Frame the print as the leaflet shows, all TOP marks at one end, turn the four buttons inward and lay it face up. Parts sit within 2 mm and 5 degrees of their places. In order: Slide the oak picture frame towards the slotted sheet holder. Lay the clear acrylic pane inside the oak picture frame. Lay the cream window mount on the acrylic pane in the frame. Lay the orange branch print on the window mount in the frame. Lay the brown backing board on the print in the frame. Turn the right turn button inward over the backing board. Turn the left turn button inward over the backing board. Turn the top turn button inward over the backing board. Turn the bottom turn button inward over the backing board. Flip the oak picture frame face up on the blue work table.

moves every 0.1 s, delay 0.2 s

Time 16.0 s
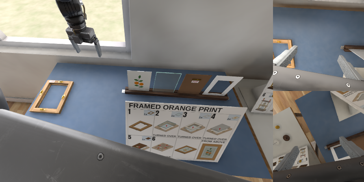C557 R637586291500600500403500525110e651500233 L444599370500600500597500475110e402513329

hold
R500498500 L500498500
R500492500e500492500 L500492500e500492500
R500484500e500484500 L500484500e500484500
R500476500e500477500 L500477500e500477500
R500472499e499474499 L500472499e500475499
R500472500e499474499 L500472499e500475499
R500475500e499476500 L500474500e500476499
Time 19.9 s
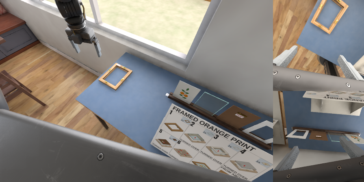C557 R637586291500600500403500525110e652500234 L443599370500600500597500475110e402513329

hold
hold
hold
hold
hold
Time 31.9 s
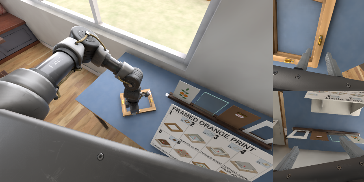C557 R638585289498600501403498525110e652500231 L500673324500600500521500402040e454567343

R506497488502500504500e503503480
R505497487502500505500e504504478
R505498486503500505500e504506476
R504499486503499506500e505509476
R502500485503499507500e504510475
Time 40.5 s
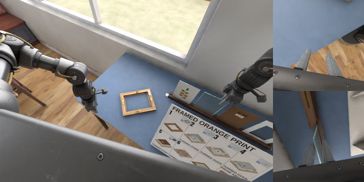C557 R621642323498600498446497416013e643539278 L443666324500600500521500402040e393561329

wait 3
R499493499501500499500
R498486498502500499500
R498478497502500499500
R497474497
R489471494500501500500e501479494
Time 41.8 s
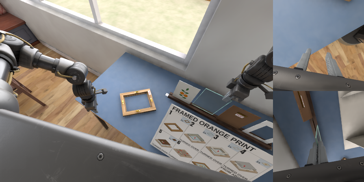C557 R612626320499600500444499417002e644529275 L443666324500600500521500402040e393561329

R430499513499508505500e465501535
R431501514499509505500e464505534
R432504513499510506500e463510532
R432505513499511507500e463512529
R431506512499513508500e465517526
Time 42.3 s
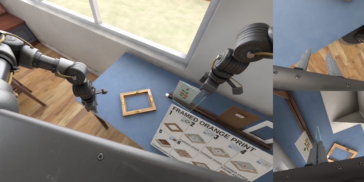C557 R579623324493600499434494425002e628529291 L443666324500600500521500402040e393561329

R430507511498515509500e466519523
R430507508498517511500e469521519
R430507505497518512500e471524516
R430508503497518512500e471527515
R432509501497517511500e469529514
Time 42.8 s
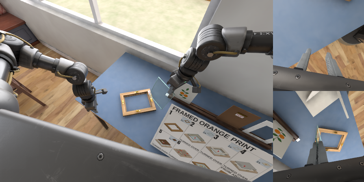C557 R544627330479598499420482443002e610536304 L443666324500600500521500402040e393561329

R438511500498515510500e470527511
R446514499498513509500e473527508
R461514500499510507500
R476514501499508505500
R489509501
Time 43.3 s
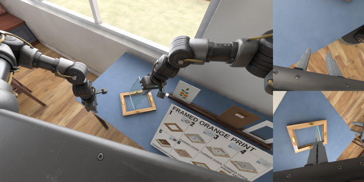C557 R512632330462592502412464469002e594550310 L443666324500600500521500402040e393561329

hold
R501500500501500501500
hold
hold
R499506500
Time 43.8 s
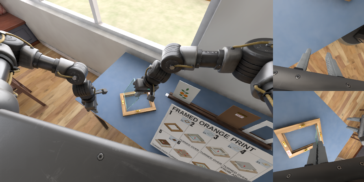C557 R505636330458590504412460475002e591556310 L443666324500600500521500402040e393561329

R498513500
R498518500
R499517500
R499512499
R499506498
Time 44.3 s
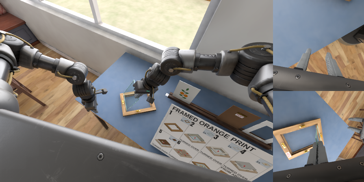C557 R504640330457590504412459475002e590559310 L443666324500600500521500402040e393561329

R500502498
R500501497
R499500502496500499500
R498500508492500498500
R496500512490500498500
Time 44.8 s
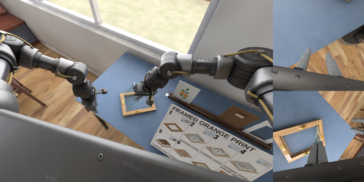C557 R504644329457590504412460475002e590562310 L443666324500600500521500402040e393561329

R495501512492501498500
R496503508495501499500
R498505504498500500537
hold
hold
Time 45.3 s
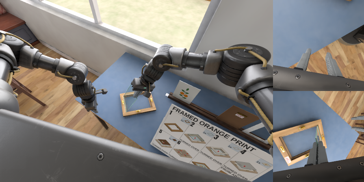C557 R502645334460591492411459481002e581561311 L443666324500600500521500402040e393561329

hold
hold
hold
R501501500
R505503501
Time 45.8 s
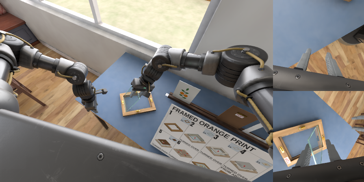C557 R502646334460591492411459481039e581562311 L443666324500600500521500402040e393561329

R510507502e506501499
R516512503e510502498
R521517504
R524522504
R525527505
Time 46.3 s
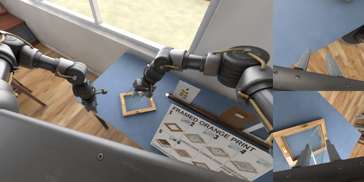C557 R506648335460591492411459481039e583562311 L443666324500600500521500402040e393561329

R523530504
R521531504
R517531503
R513530503
R509526502
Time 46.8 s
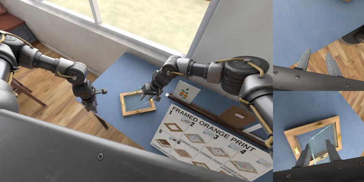C557 R517662338460591492411459481039e588570309 L443666324500600500521500402040e393561329

R506521501
R504515500
R502509500
R503504501
R505501501e501497501
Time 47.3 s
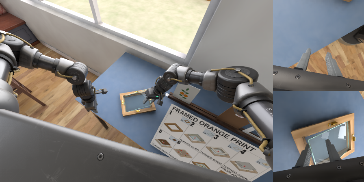C557 R522674338460591491411459481039e587578306 L443666324500600500521500402040e393561329

R506500501
R506499501
R507500501
R507499501
R508498502
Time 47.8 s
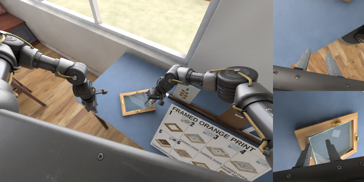C557 R524676339460591492411459481039e588578306 L443666324500600500521500402040e393561329

R509497502
hold
R503499500
hold
hold
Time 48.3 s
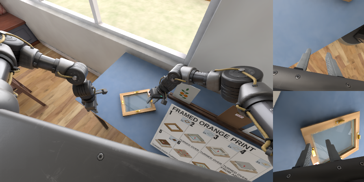C557 R528675340460591492411459481039e590577306 L443666324500600500521500402040e393561329

hold
R505491500500499499500
R511480501501498499500
R519469501501496498500
R526463499501494498500
R535456496502493497500e532460498
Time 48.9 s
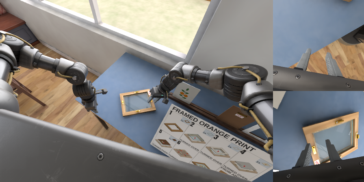C557 R530671340461592492411460480039e593574306 L443666324500600500521500402040e393561329

R542453492502492497503e538456493
R548455487502490496500e539455488
R553459483502489496505
R557465479502489496500
R558471475502489496503
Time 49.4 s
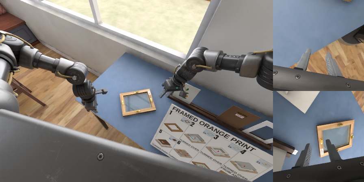C557 R548650338467594491412465467042e609555304 L443666324500600500521500402040e393561329

R559477472502488496500e539472472
R560482470502487495504e537474470
R561486469502487495500e536476467
R561489468503487495504e536480463
R561490469503487495500e533483462
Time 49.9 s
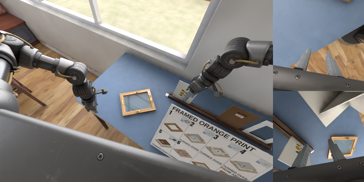C557 R576636326475596490419474448051e630540292 L443666324500600500521500402040e393561329

R563491469503488495504e532486459
R562492471502489495500e530494458
R562492473502490495500e529500456
R562492474502491496500e526500455
R563492474502492496500e523497454
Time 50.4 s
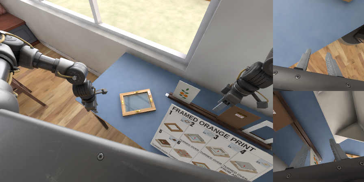C557 R608631310485599491430483431059e647532272 L443666324500600500521500402040e393561329

R563493474502493497500e518498457
R564493475502494497500e516498457
R563494475501495497500
R563495475501495497500
R563497475501496498500
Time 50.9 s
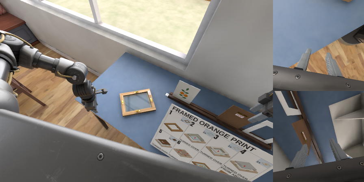C557 R640627298492599493439490421059e659531249 L443666324500600500521500402040e393561329

R563499475501497498500
R557501477500498498500
R549502480500498498500
R538505485
R527508490
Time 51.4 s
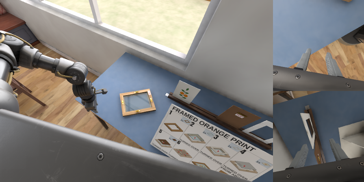C557 R670626285495600495444493417059e663534234 L443666324500600500521500402040e393561329

R514506496
hold
hold
hold
hold
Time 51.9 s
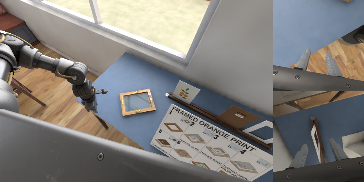C557 R683628281496600494445493417059e663536232 L443666324500600500521500402040e393561329

R501508502502499499488
R503517505502499498476
R503524504502499498500e501516502
R503525505502499499489e501517503
R502525501e502516500
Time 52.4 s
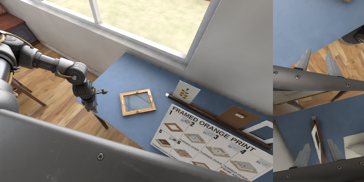C557 R683631282497600496446495416040e663538233 L443666324500600500521500402040e393561329

R500521500e501512502
R499512499e500508501
hold
R500500501
R500500500500500500471
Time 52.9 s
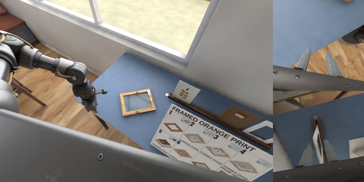C557 R683642282498600497446497416029e663545234 L443666324500600500521500402040e393561329

hold
hold
hold
hold
hold
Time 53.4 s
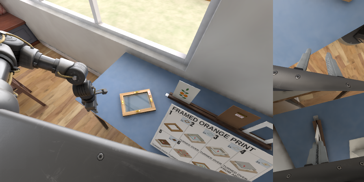C557 R684642283498600498446497416002e663545234 L443666324500600500521500402040e393561329

R499494499501500499500
R498487498502500499500
R498478497502500499500
R497474496502500499500
R491473492
R481476488500501500500
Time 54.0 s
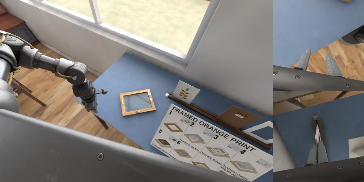C557 R683638282499600499446499416002e664544230 L443666324500600500521500402040e393561329

R465484491500502500500
R450493497501503501500
R440501507501504501500
R436505516501505502500e499496517
R436505524501504502500e497493533
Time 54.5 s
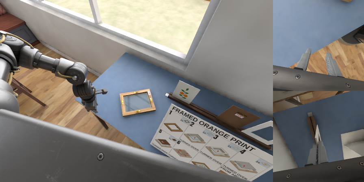C557 R670628279501600501444501417002e665542220 L443666324500600500521500402040e393561329

R437504528501504502500e496492540
R438503529501505503500e492495547
R439502530500505503500e491494550
R439500531500505503500e486494555
R439499532500505503500e482494557
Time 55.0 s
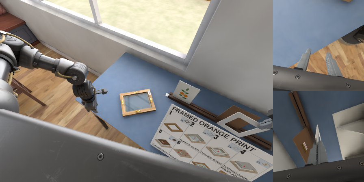C557 R639630289499600503438502422002e663539235 L443666324500600500521500402040e393561329

R440498532500506504500e478496555
R440496533500506504500e475497554
R440496531500506504500e471497552
R440495530500506504500e468497550
R440495529499506505500e467499546
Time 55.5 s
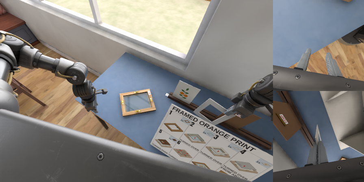C557 R609629304494600503431498428002e653537263 L443666324500600500521500402040e393561329

R440495529499506505500e465499543
R440496529499507505500
R439495527499507505500
R438496525499508506500
R437497524498508506500
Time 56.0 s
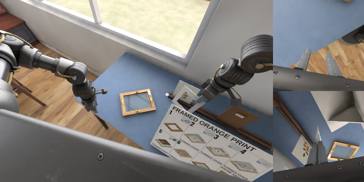C557 R579627319487599502423492436002e635536286 L443666324500600500521500402040e393561329

R436498522498508507500e458505529
R435499519498509507500
R434500516498510507500
R433503512497510508500
R433507507497510508500
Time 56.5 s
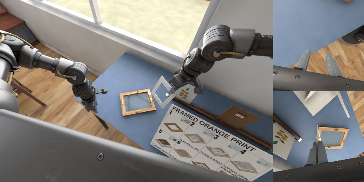C557 R546626331477597501417481448002e614539302 L443666324500600500521500402040e393561329

R436511502497511509500e463522515
R444515497497511508500
R453517494497510508500
R467519492498509506500
R480517493499507505500
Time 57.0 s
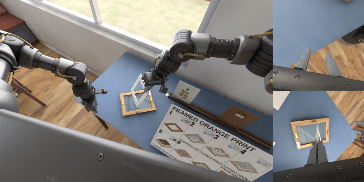C557 R514630333465594501412467466002e594549310 L443666324500600500521500402040e393561329

R491511496499504503500
R497504498500502502500
hold
R501500499500500500500
hold
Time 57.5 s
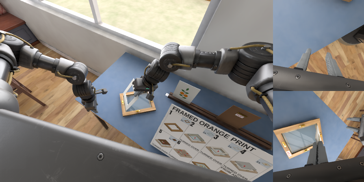C557 R504636331458591502412460476002e589559310 L443666324500600500521500402040e393561329

hold
R500505501
R500511502
R499516502
R499516501
